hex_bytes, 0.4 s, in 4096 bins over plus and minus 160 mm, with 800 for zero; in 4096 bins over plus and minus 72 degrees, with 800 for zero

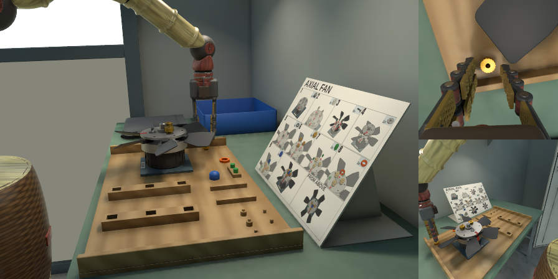R -23 316 1184, 0 100 -1, -100 0 -3, 36. Base. Camera 387, -1 28 96, 100 3 0

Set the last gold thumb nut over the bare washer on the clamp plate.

7F280494E7FF80283BBAC800800800
